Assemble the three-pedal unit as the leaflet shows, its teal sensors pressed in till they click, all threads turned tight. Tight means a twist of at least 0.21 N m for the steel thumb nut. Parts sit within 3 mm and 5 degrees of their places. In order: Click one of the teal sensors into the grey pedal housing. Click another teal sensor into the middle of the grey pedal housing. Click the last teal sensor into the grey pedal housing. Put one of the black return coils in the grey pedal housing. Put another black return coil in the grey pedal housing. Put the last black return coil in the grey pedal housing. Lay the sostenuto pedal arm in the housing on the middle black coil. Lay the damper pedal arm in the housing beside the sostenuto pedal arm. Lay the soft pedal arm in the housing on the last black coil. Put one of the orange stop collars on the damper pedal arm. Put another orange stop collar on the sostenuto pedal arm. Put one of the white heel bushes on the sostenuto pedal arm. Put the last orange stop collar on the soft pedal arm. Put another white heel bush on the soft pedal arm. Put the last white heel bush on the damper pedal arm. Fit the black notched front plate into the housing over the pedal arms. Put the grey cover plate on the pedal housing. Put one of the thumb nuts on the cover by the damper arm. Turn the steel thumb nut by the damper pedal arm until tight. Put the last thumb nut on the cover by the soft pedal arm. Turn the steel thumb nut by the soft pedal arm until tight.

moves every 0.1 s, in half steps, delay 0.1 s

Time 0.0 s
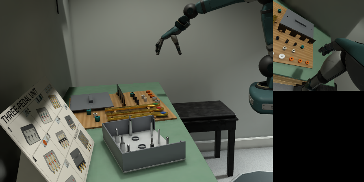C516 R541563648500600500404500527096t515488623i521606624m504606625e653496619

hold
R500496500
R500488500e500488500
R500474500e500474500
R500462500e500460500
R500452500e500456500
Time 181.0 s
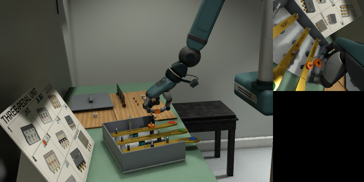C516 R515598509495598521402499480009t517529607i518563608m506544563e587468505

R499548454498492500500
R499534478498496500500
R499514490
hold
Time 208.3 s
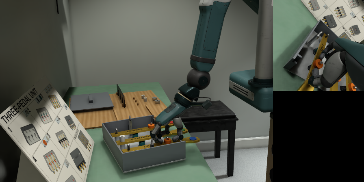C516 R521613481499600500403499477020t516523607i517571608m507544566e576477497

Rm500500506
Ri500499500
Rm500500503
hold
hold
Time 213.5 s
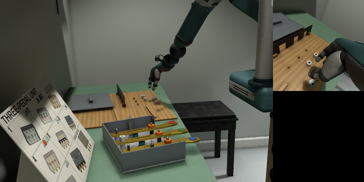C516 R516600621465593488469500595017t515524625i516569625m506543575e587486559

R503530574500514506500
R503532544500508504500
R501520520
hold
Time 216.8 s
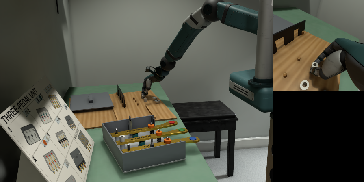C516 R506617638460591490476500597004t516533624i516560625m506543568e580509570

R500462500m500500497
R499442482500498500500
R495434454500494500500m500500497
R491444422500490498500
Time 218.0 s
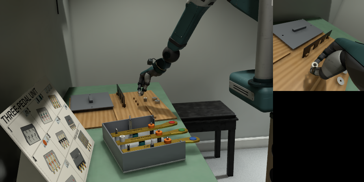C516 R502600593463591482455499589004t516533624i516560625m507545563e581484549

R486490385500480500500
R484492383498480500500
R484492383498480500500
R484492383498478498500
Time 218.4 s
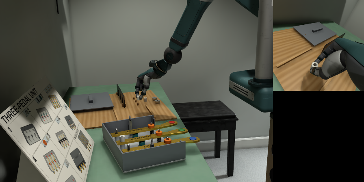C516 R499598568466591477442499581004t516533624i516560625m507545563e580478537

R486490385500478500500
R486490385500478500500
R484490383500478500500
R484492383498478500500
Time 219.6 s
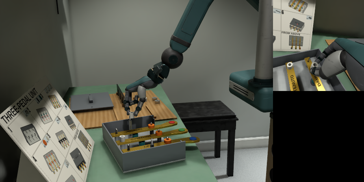C516 R493593502481591464412500547004t516533624i516560625m507545563e579473511

R486492383500478500500
R489500390498480500500
R489514400498482500500
R493532422500486500500
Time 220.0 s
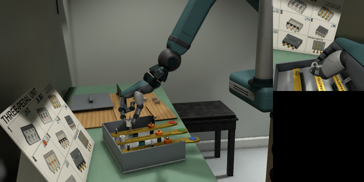C516 R490593477487591462405500531004t516533624i516560625m507545563e577476501

R497546450500490500500
R500542474
R499522490
hold
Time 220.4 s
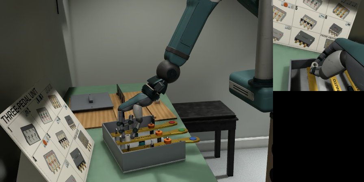C516 R490600470489591461404500527004t516533624i516560625m507545563e573480497

hold
R502500500t500510497i502489497
R502502500500500502500
R504508500502498502500
R504516502502496502500
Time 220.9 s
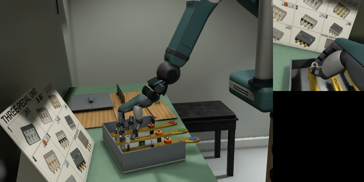C516 R490601470488591461404499527004t515533624i516560626m507545563e572481497

R502524502
R500528500500500500500
R500526500
R502520500
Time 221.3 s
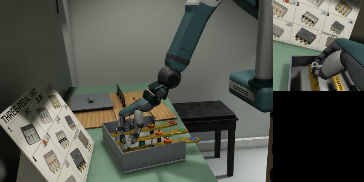C516 R490605470488592462403498526004t515533624i516560626m507545563e570484496

R502510500
hold
hold
hold
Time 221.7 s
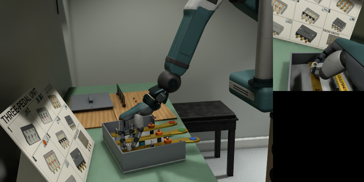C516 R490607470488592462403498526004t515533624i516561626m507545563e569485496

Rt500505499i501494498
Rt500499500i500499500
Rt500498500i500502500
Rt500496500i500504500
R500500500t500493500i499507499m500500502
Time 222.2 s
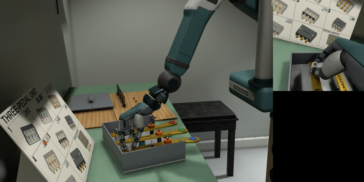C516 R490608470488592462403498526007t515532624i516563626m507545563e569485496

Rt500495500m500497504
Ri499503500m500499507
Rm500500506
Ri500499500m500501505
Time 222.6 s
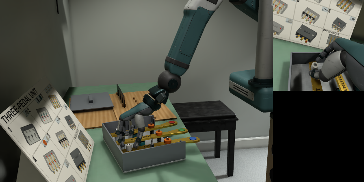C516 R490608470488592462403498526014t515526624i515569625m507542567e569485496

Rm500500505
Rm500500502
Ri500499500m500500502
hold
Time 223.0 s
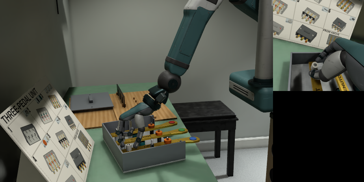C516 R490608470488592462403498526014t515526624i515568625m507543573e569485496

R502484504
R503456512500502500500
R506436536502506500500t500498500i500502500
R512436567502510500500
R516452593504514498500
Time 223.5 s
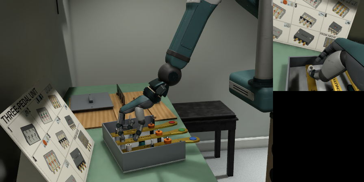C516 R490600473487592462404498527015t515526624i515568626m507543573e573480498

R519472605504516498500
R519490611504518498500
R520500615504518498500
R520504619504520498500
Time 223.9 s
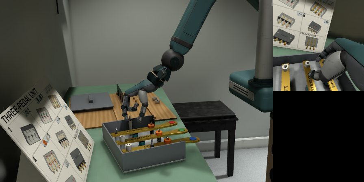C516 R494594493484593466407498538017t515524624i515569626m507543574e579473507

R520506619504520498500
R520506619504520498500
R522506619504520496500
R522504619504520496500
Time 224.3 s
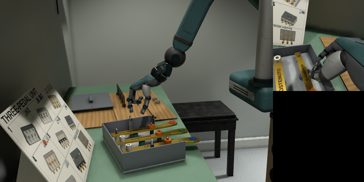C516 R497594517481594470414499550017t515524624i515569626m507543574e580472516

R522504619504520498500
R520504619504520498500
R520506619504520498500
R522506619504518496500
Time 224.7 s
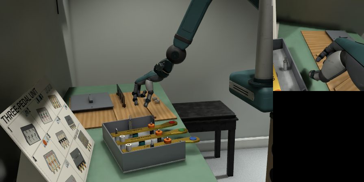C516 R501595540479595475422499562017t515524624i515569626m507543574e582472525

R522504619504518496500
R522504619504518496500
R522504619504518498500
R524506619504518498500
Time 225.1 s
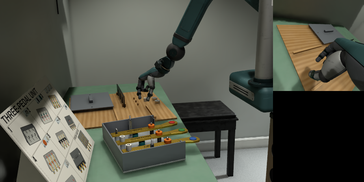C516 R505596563479596480431500572017t515524624i515569626m507543574e583474535

R522504619504516498500
R522504619504516496500
R522504619504516496500
R524504619504516496500
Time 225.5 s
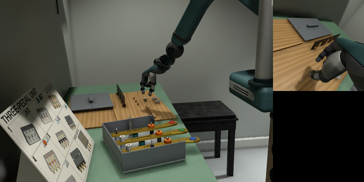C516 R509598587479597485440500580017t515524624i515569626m507543574e584478544

R524504617504514496500
R524506617504514496500
R522506617504512496500
R519516601502510498500
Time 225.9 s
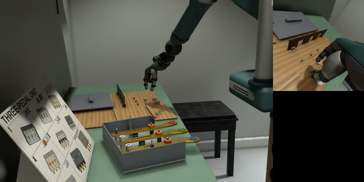C516 R513599613481597488449500586017t515524624i515569626m507543574e586485557

R515530573502508498500
R511532543
R507518520502502500500
hold
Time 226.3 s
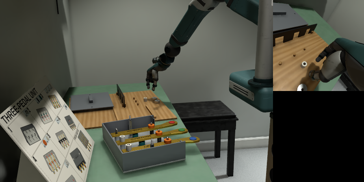C516 R515604626482598490453501588017t515524624i515569626m507543574e585491562

R502500500
hold
R492508501
R480520497500498500500
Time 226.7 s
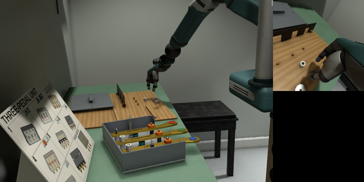C516 R516604627482598490453500588017t515524624i515569626m507543574e585492563

R468534496500496500500
R462544497500494500500
R470546496
R482544497
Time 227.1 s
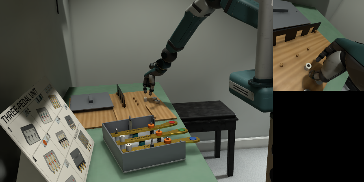C516 R509612626482598489450500587017t515524624i515569626m507543574e580500564

R492532499
hold
R500502500
hold
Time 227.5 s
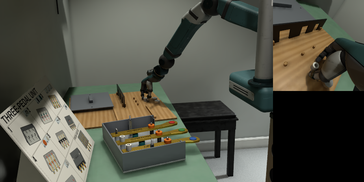C516 R507617626482598489450500587017t515524624i515569626m507543574e579503565

Rt500505500i500494500
hold
Ri500494500
Rt500504500i500494500
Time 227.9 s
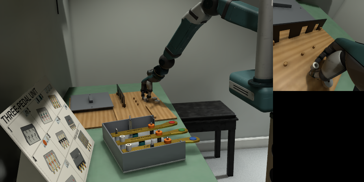C516 R507617626482598489450500587011t515528624i515565626m507543574e579503565

Rt501504500i501494500
Ri501494500
Rt500499500
Rt500503499i501495498
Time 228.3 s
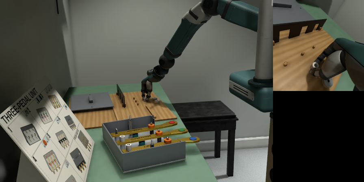C516 R507617626482598489450500587006t515531624i516560626m507543574e579503565

Rt500508498i501492497m500500498
Rt501512497i501491497m500500497
Ri501491497m500500497
Rt501511497i501490497m500500497
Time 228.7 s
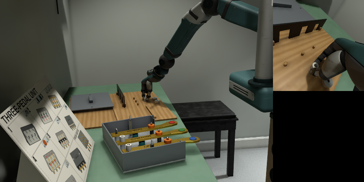C516 R507617626482598489450500587004t515531624i516558626m507543571e579503565

Rm500500497
Rm500500497
hold
R500486498i502489496m500500497
R500462496502498500500
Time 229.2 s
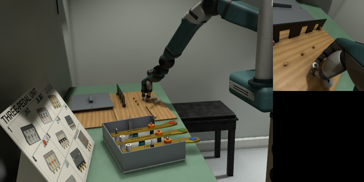C516 R507616626482598489450500587004t515532624i516558626m507543567e579503565

R494448474502496500500
R484458435500490500500m500500497
R475472401500486500500
R470484386500482500500
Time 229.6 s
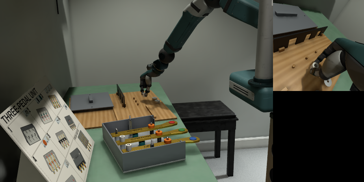C516 R505609617482598489446499584004t515531624i516558625m507544564e580496561

R468486384500480500500i501490497m500501499
R468488384498480498500
R468488382498480498500
R468488382498480500500
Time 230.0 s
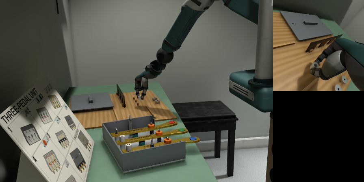C516 R500606594484598487435500576005t515532624i516558626m507544563e577489551

R466486382500480500500
R466486382500478500500
R468488382500478500500
R468488380498478500500
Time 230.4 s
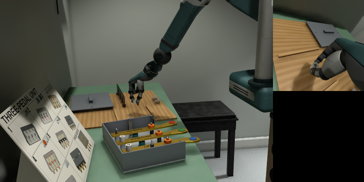C516 R494603571486598485424499565005t515532624i516558626m507544563e575484540

R468486382498478500500
R468486380498478500500
R468488380498478500500
R468488380500478500500
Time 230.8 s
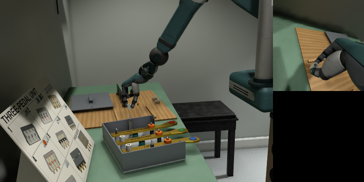C516 R487600544489598482414500551005t515532624i516558626m507544563e573481527

R468486380500478500500
R470486382500478500500
R470488382500478500500
R470490382500478500500
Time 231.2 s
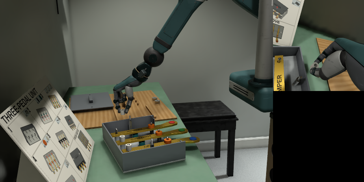C516 R481598521492598481407500537005t515532624i516558626m507544563e571481518

R473500398498482500500
R481520423498488500500
R489528455498492500500
R495516478
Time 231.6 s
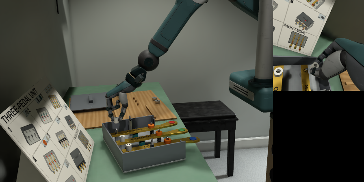C516 R478600506494598480404500528005t515532624i516558626m507544563e569483512

hold
R502498498
hold
R502502498500498502500
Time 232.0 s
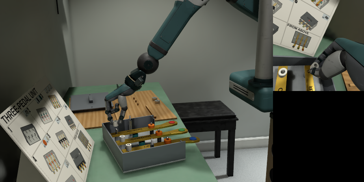C516 R477601504494598480404500527005t515532624i516558626m507544563e568485511

R504508498502496504500
R504516498
R502524498
R502528500
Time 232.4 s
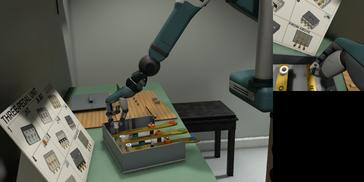C516 R478603504493598481403498526005t515532624i516558626m507544563e567485510

R502528500
R500518500
R500510500
hold
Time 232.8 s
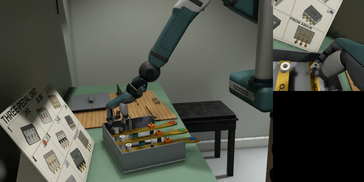C516 R478608504493598480403498526005t515532624i516558626m507544563e565488510

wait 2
Rt501505499i501495499
Rt500499500i500499500
Rt500498500i500502500
Rt500496500i500504500
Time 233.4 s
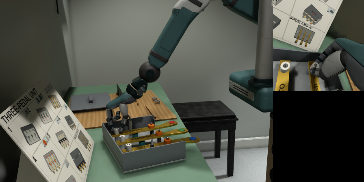C516 R478608504493598480403498526006t515531624i516559626m507544563e565489510

Rt500493500i499509499m500500502
Rt500494500m500497504
Rt500499500i499505499m499499507
Ri500501500m499500504
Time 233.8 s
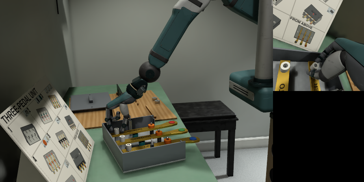C516 R478608504493598480403498526015t515525624i515566625m507544565e565489510

Rm500500503
Rm500500502
Rm500500502
Rm500500502
Rm500500502
R500498500502496500500t500502500i500497500m500501503
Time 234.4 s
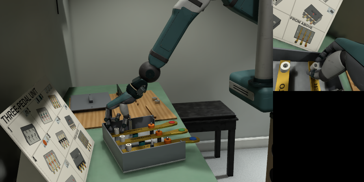C516 R478608504493598480403498526014t515526624i515568625m506543571e565489510

R500494498508490497500t501506499i501493499m500501501
R500490498512484497500t500502500i500497500m500501502
R500488498518478497500t500499500i500501500
R500488498520472497500
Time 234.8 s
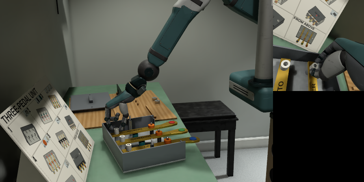C516 R478607504496599488401498515010t515529624i515564625m506544573e565488510

R500486496522470499500
R500484496522470501500
R500484496522470501500
R500486496522470501500
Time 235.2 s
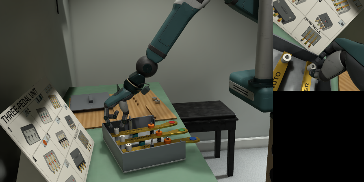C516 R478604504498600501400498497013t515527624i515566625m506544574e566487509

R502488496522470503500
R502488496522472505500
R502486496522472505500
R502486496522472507500
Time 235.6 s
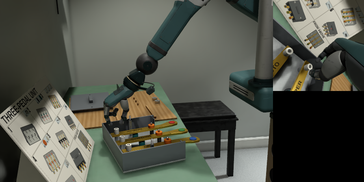C516 R478601504493598518404498473013t515527624i515566625m506544574e568484508

R504486496522472507500
R504486498523472509500
R504484498523472511500
R504486498523474513500
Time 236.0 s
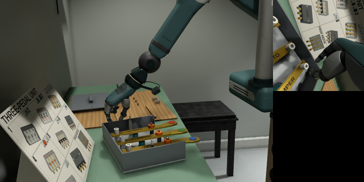C516 R478598504482593531411498454013t515527624i515566625m506544574e570482507

R504486498523474513500
R504486498523476515500
R504486498521478515500
R504486498519482515500
